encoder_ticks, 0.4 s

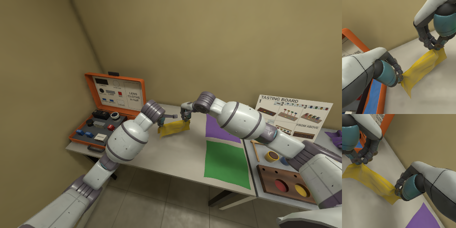R joints 54 47 -52 115 39 -71 37, 656 -153 952, 0 -1 -100, 95 31 -1, 0, tips 24 51 152, 31 70 155, 6 69 154. L joints 41 19 -41 117 9 -97 44, 625 14 953, 0 0 -100, -100 2 0, 0, tips 24 -53 151, 30 -72 154, 7 -61 152. Torso joints 543. Base. Head -5 45. Camera 143 -7 1524, 70 -6 -71, -9 -100 0
2659,2581,1460,3353,2489,1235,2470,0,24,51,152,31,70,155,6,69,154,2520,2265,1585,3375,2156,944,2547,0,24,-53,151,30,-72,154,7,-61,152,543,0,0,2048,1990,2560

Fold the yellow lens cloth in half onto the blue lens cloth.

2677,2555,1435,3352,2534,1263,2380,0,24,73,143,29,52,148,6,61,150,2474,2284,1592,3451,2091,852,2640,0,25,-71,143,29,-54,147,6,-57,150,543,0,0,2048,1990,2560
